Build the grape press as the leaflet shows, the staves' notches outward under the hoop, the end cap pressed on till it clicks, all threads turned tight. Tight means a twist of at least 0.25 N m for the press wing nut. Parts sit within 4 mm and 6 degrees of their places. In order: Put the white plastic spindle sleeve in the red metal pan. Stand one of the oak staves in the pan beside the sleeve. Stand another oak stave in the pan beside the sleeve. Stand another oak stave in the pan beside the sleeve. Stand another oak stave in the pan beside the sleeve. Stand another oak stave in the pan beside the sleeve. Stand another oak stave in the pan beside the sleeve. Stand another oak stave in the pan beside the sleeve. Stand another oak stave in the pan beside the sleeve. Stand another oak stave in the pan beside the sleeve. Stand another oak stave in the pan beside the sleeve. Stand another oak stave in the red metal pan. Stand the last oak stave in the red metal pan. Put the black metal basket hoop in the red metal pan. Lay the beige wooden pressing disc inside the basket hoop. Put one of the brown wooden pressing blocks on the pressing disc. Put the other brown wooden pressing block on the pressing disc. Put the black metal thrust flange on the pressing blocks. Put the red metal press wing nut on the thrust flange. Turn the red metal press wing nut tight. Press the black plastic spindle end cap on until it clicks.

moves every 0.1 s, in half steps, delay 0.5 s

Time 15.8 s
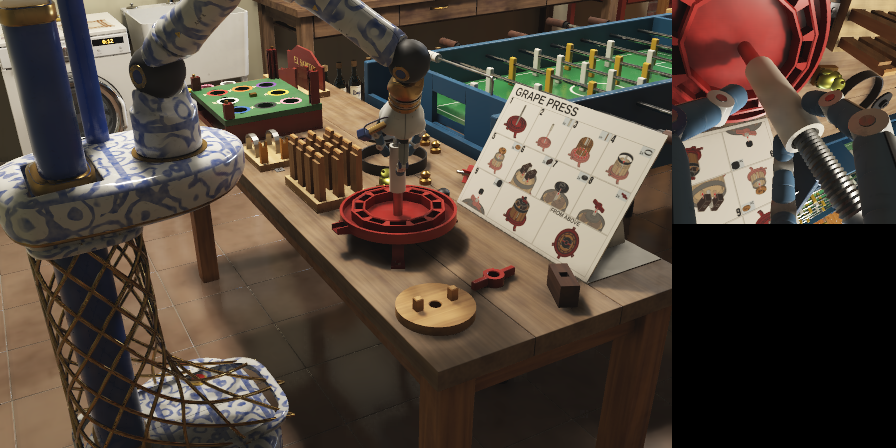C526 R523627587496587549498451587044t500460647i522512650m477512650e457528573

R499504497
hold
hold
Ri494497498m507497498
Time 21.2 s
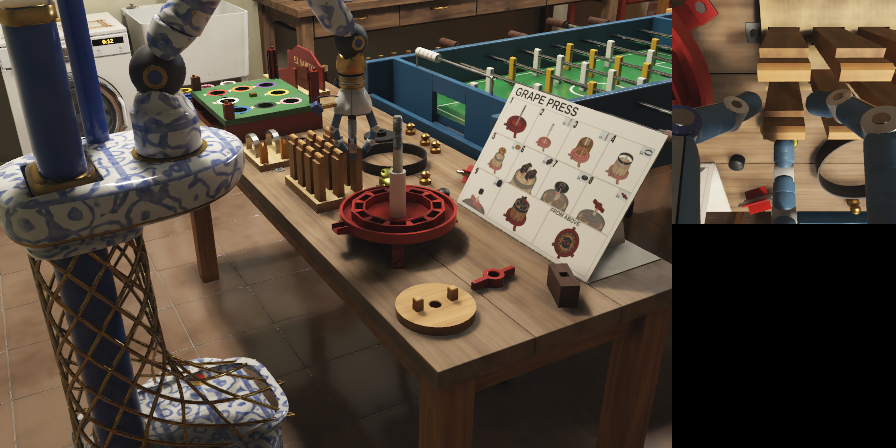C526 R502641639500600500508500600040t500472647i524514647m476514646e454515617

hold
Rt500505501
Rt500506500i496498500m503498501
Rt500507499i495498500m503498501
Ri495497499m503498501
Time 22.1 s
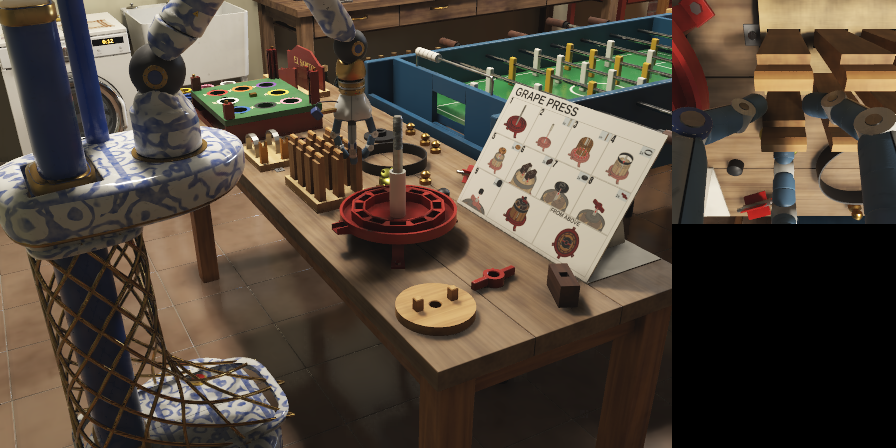C526 R502643639501600500508500600031t500478648i521512648m479512648e455516617

Ri496500499
Rt500502499i495500498
Ri494500498
R500496500i493501498
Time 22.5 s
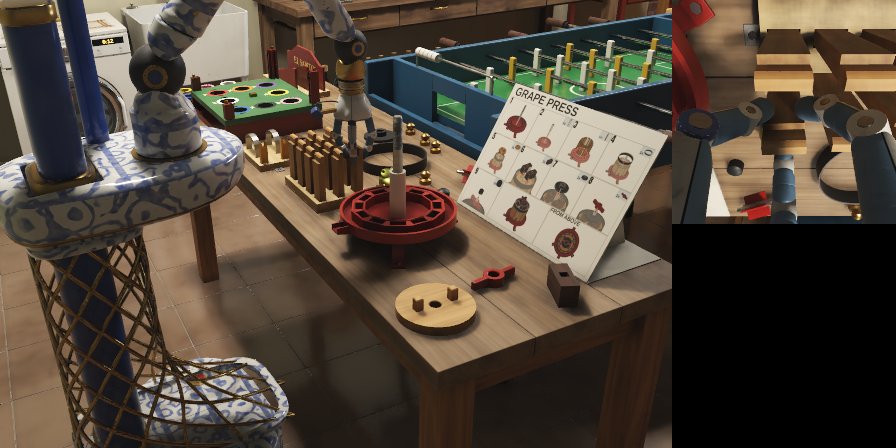C526 R502643639501600500508500600022t500482647i516509647m482510649e455516617

R500478500t500502499
R500454500
R502426497
R508404496499496502500
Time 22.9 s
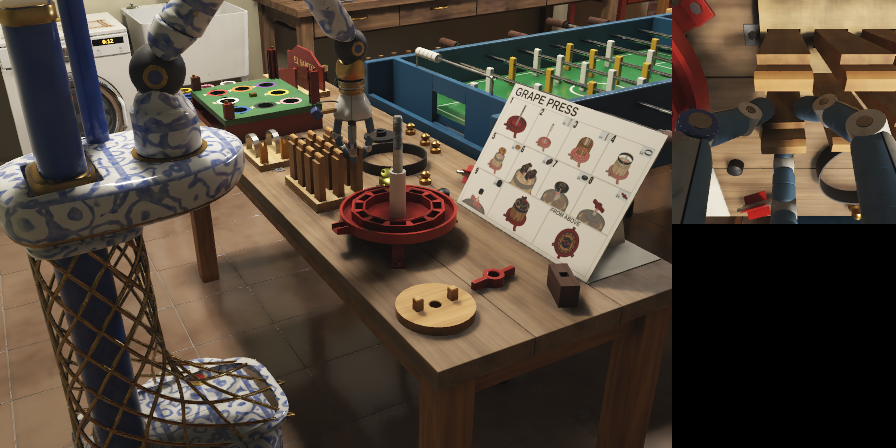C526 R502643639501600500508500600021t500482647i516508647m483510649e455516617

R521392488499486502500
R537390474502476501500
R558406458502464501500
R577428444500450500500
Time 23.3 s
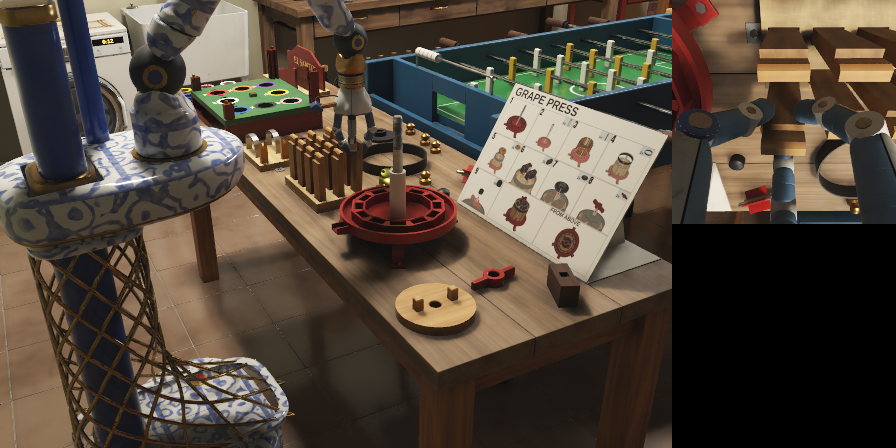C526 R502638639501600500508500600020t500483646i514509646m482510649e452514616

R593452433500440500500
R594472424500436500500
R585482408501430498500
R567484396502426497500
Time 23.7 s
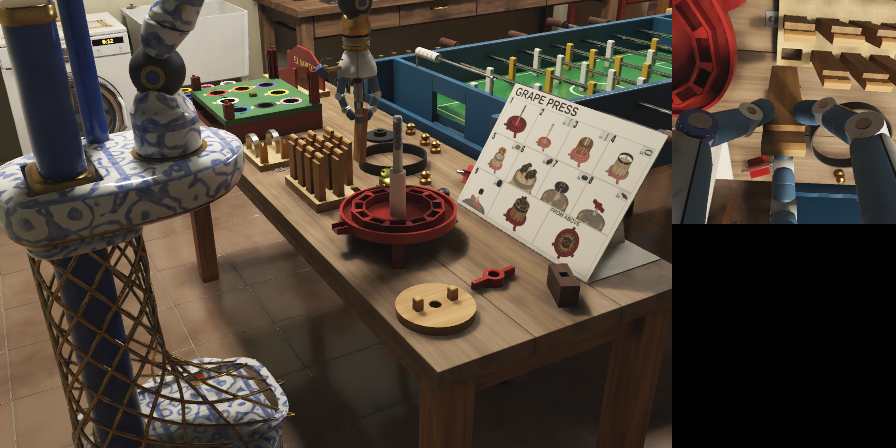C526 R506616636500600500499500600020t500483646i513509646m482510649e443507612

R544484387504428498500
R524486381504430498500
R505492377506432499500
R491500379506436499500
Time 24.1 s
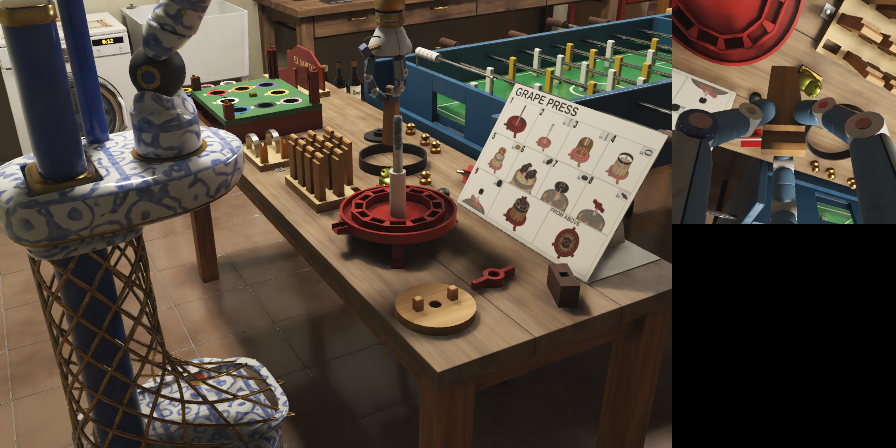C526 R525604622499600500458499591020t500483646i513509646m482510649e450512605

R488528397504444501500
R489556417503454502500e502544419
R493574439502468501500e502556409
R497584462501482498500e503552432
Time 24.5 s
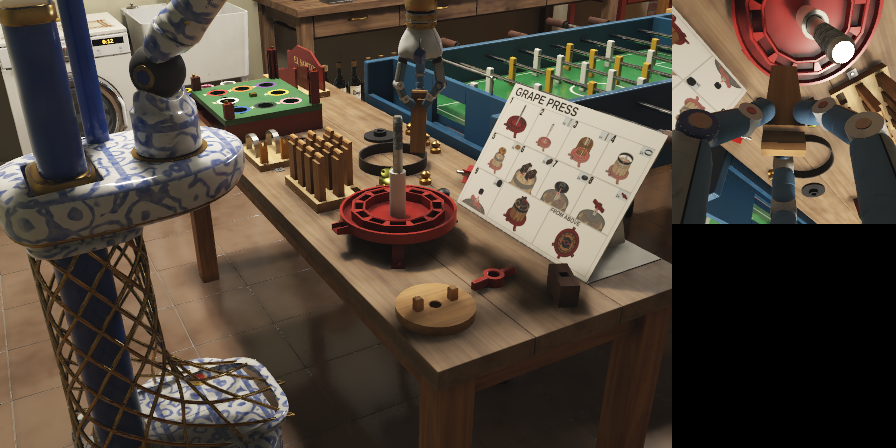C526 R535601598499600503417497556020t500483646i513509646m482510649e457519592

R499574487e508538464
R500554500e509524484
R500530500
hold
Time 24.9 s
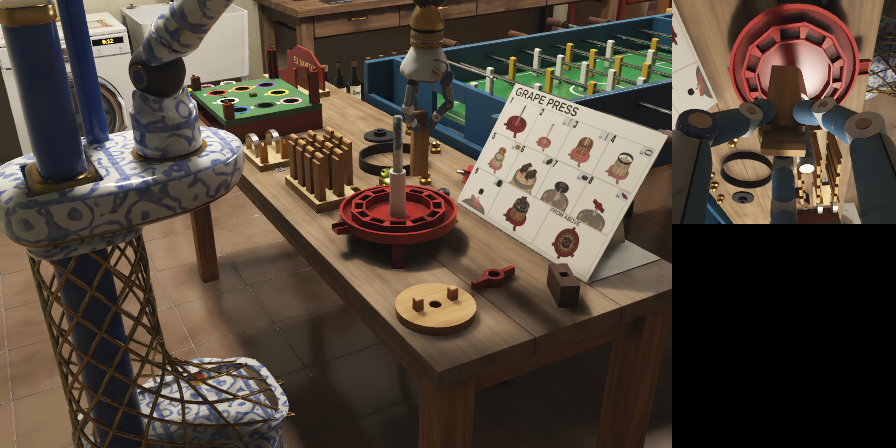C526 R533607576496600506402495517020t500483646i513509646m482510649e457525577

hold
hold
R498508499500494500500e497510486
R499514497501490498500e497520473
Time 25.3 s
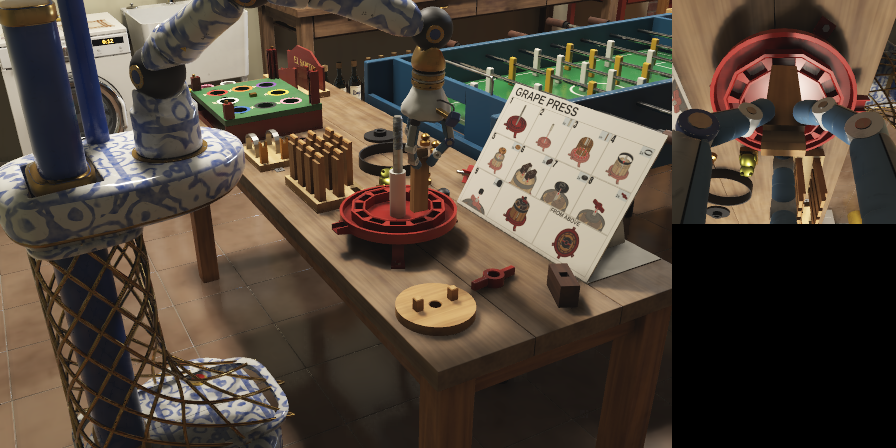C526 R533622571495600507401495509020t500483646i513509646m482510649e458534567

R501516496502492497500e499518477
R500518500
R500522500500500500500
R500526500
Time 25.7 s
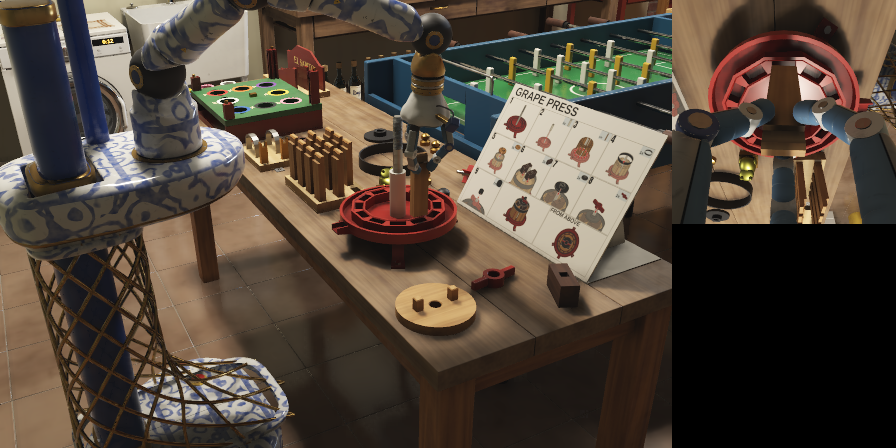C526 R533624571496600506400495509020t500483646i513509646m482510649e458535566

R500518500
hold
hold
hold
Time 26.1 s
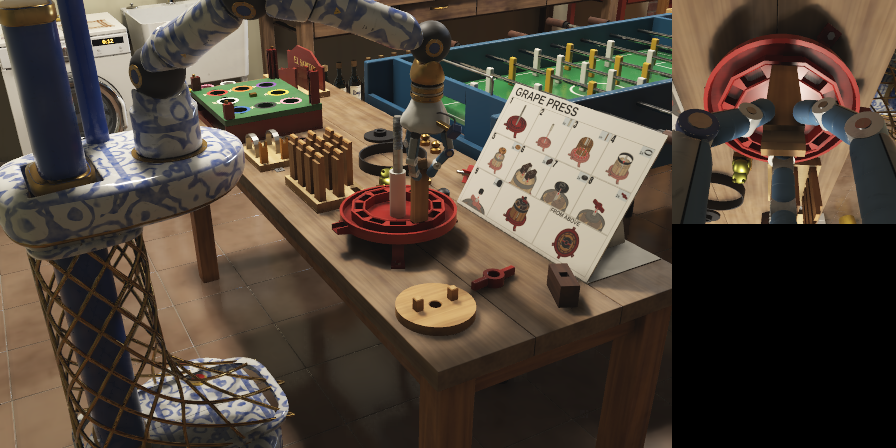C526 R533628570497600507400497503020t500483646i513509646m482510649e458538562

Rt500499500i501499500m505498498
Rt500499500i501500500m502499499
Rm499500500
Rt500499500i500502500m498501500
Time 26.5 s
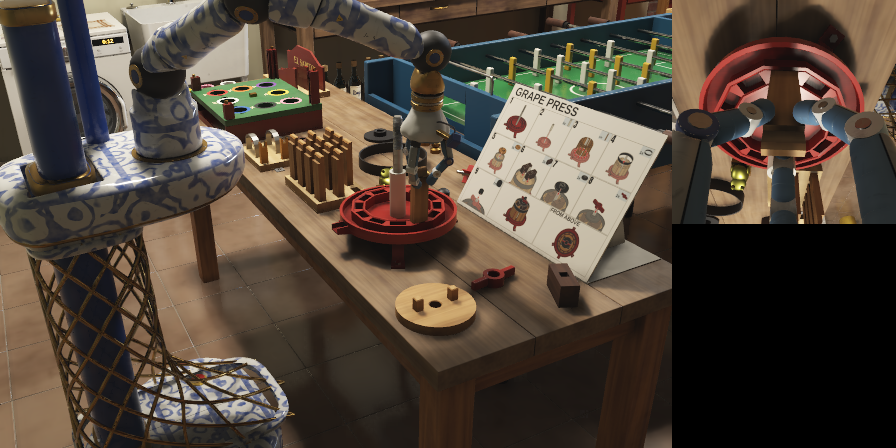C526 R533631570496600507400496503020t500483646i513509646m482510649e459540562

Rt500498500i501502500m498501500
Rt500497500i502502500m498501500
Rt500494500i505503500m495503499
R500498500t500492500i508504500m494504498
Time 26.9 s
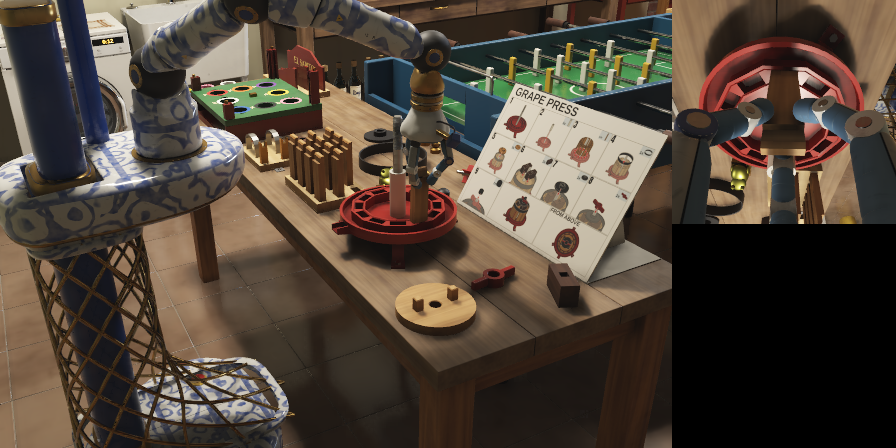C526 R533631570496600507400496503021t500482646i515509646m482510649e459540562

R500494500m496503498
R500476500i505502500m499502499
R500454500
R496424502500502500500m501500500
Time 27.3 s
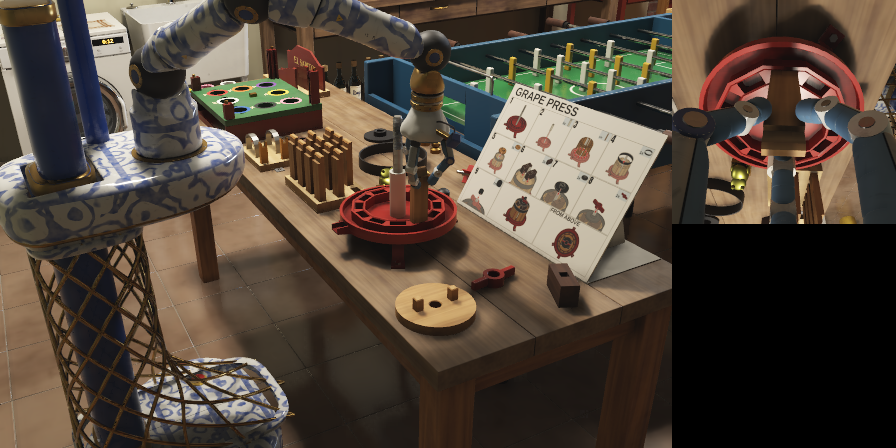C526 R533631570496600507400496503026t500480646i516511646m479511649e459540562

R489396505500506500500i501500500
R470394516500516500500
R447410527497530501500
R422448539494544501500
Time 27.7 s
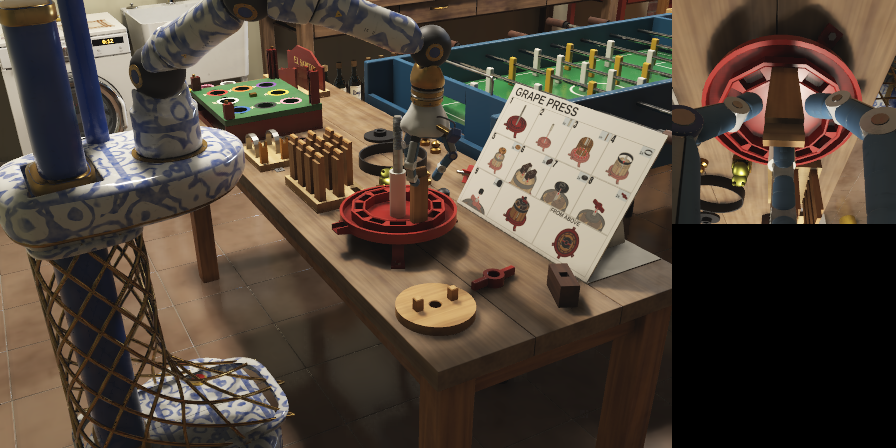C526 R533628570496600507400496504039t500473646i523514646m475514647e459539562

R403488550494556501500e418422541
R397520558494564501500
R404540562496566502500
R413548576496568502500
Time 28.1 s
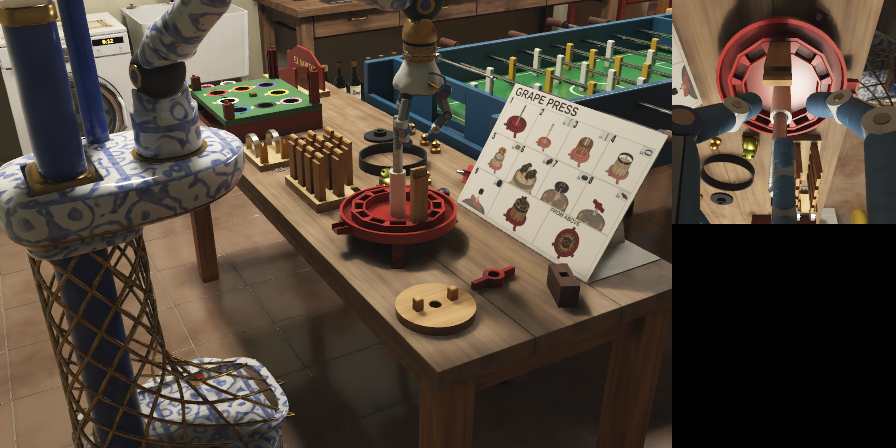C526 R529607573498600507401497513039t500472646i524514646m476514647e452528566

R427548585496568502500
R446548596498568503500
R461548606501568503500
R477546611501564503500
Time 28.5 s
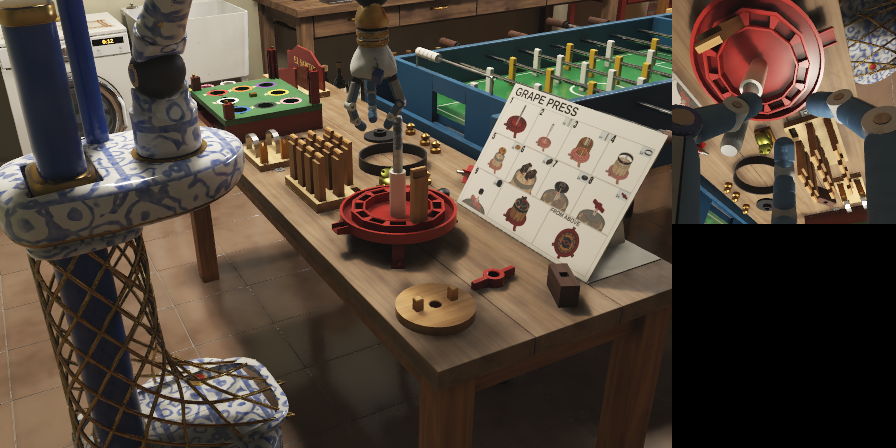C526 R508606583501600502415499553040t500472646i524514646m476514647e435511575

R488548613500562500500
R496554609500558500500
R498560598502554501500
R498564569503538499500
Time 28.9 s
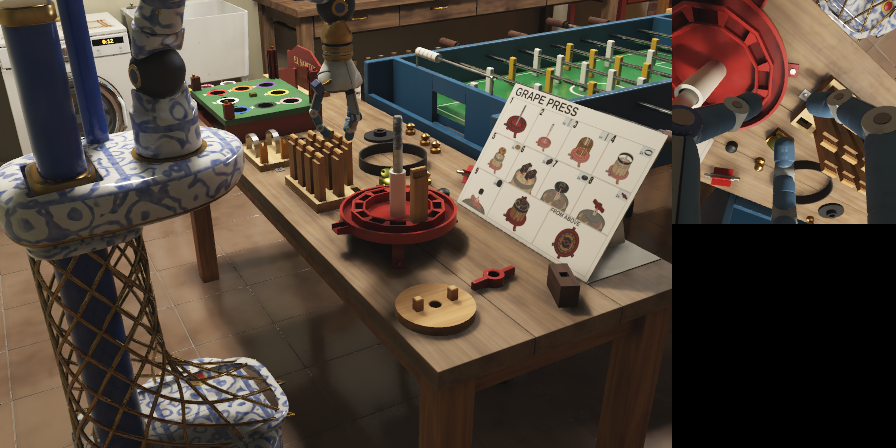C526 R494616603500600500452501588040t500472646i524514646m476514647e430504590

R498564535501520498500
R499556512
R501544503
R500526500
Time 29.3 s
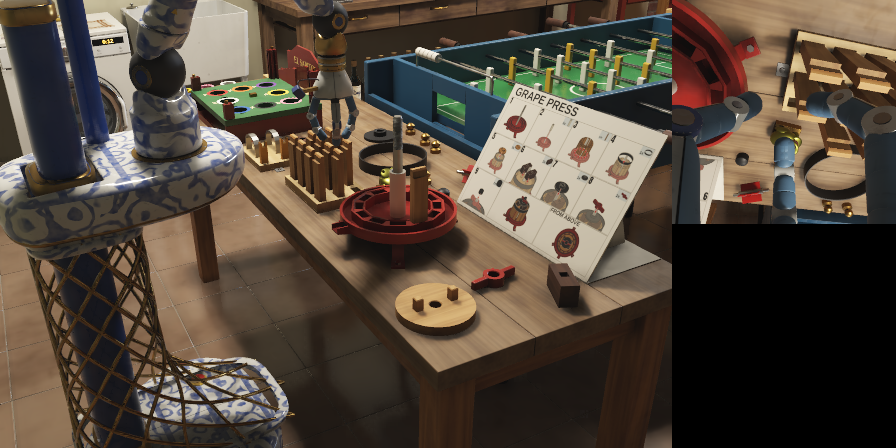C526 R491628627500600499495501600040t500472646i524514646m476514647e439506599

hold
hold
hold
Rt500505501i497498501m504498501
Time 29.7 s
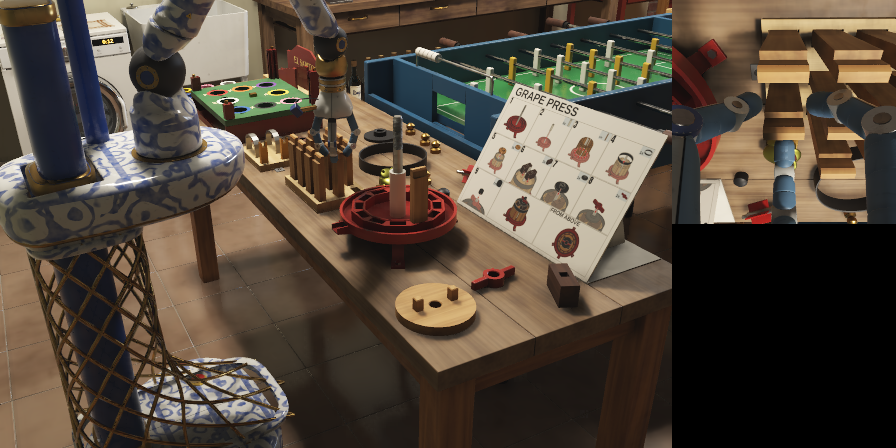C526 R491641634500600500509500600040t500472646i524514646m476514647e451512605

Rt500504502m503498501
Rt500504501
Rt500507499i496498500m503498500
Ri496498500m503498501
Ri496497499m503498500
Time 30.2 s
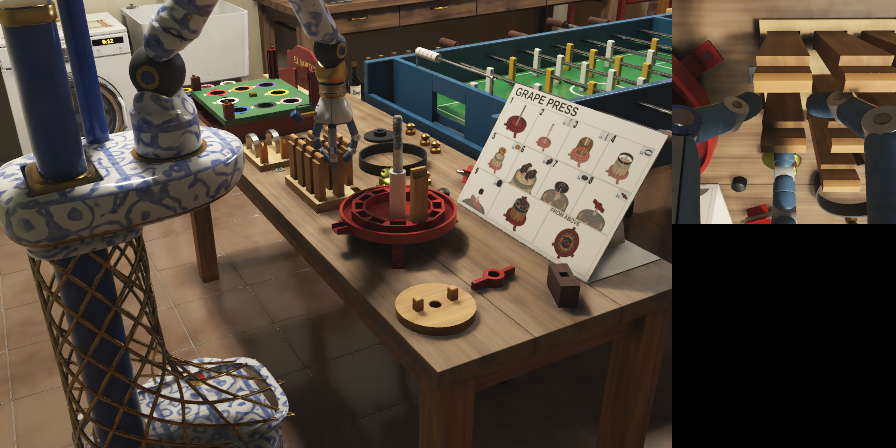C526 R491643634500600500508500600040t500472646i524514646m476514647e453514605

Ri495497499m504498500
Rm505497499
Rm505497499
Ri497499499m505497498
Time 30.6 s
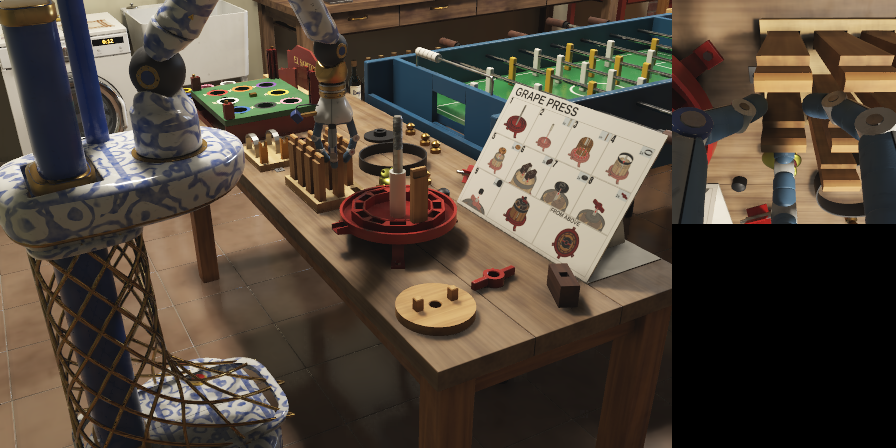C526 R491643634500600500508500600031t500478648i521512647m479512648e453514605

Rt500501500i495498499
Rt500502500
R500496500i494499499
R500478500t500503500
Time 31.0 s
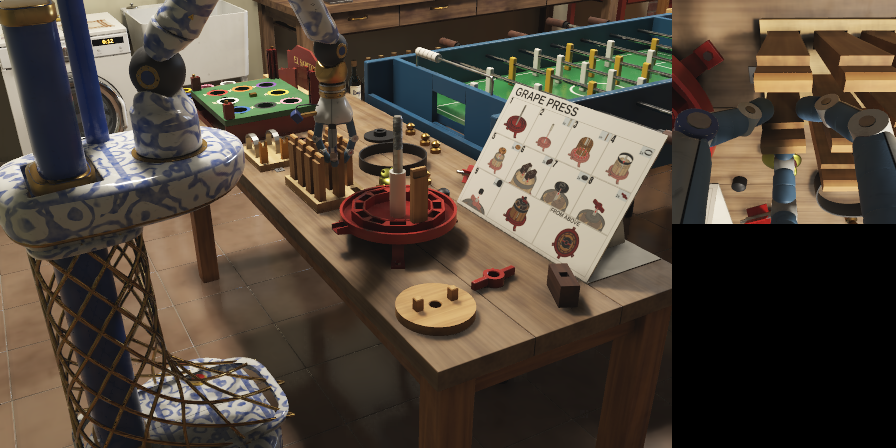C526 R491643634500600500508500600022t500482647i517509647m482510648e453514605

R501454498500502500500t500503499i495501498
R504428498500508500500
R511410495500520500500
R526404487500546500500
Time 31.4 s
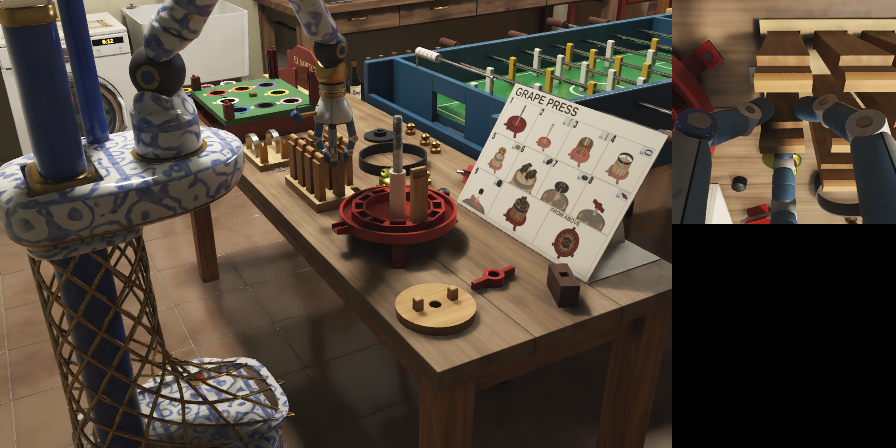C526 R491643634500600500508500600021t500482647i516508647m483509648e453514605

R543408476502572501500
R552428470502588501500
R556450468500596500500
R558468469499600502500e522510496
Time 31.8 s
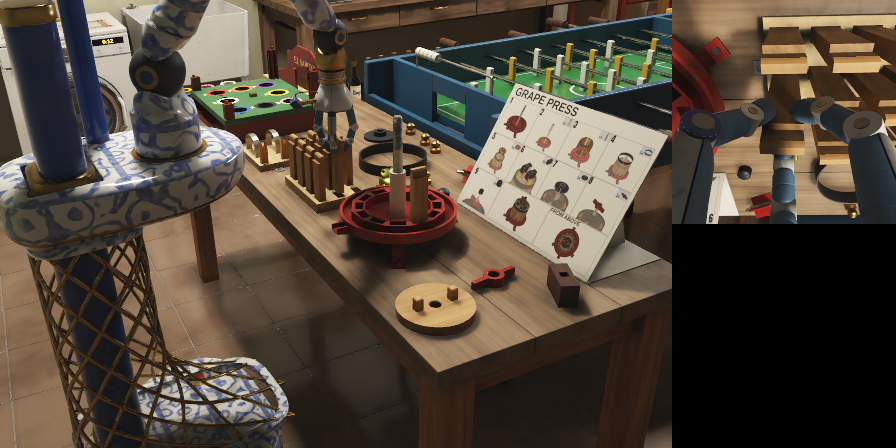C526 R491633634500600500511500599019t500484647i513508646m482510648e446509604

R557480466499598502500
R557486464500598500500
R553486466501598498500
R549486464498598499500
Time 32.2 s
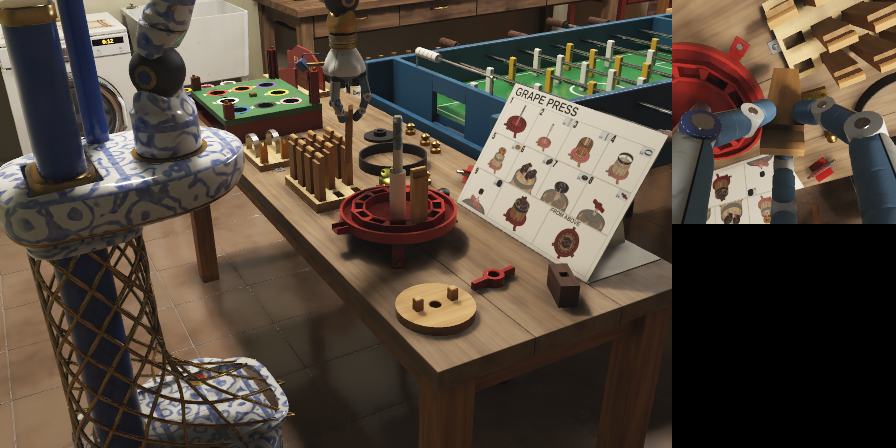C526 R499615629500600500556500583019t500484647i513508646m482510648e437505604

R547486460498598499500
R544486457498596499500
R541486455497598501500
R540486452497598501500
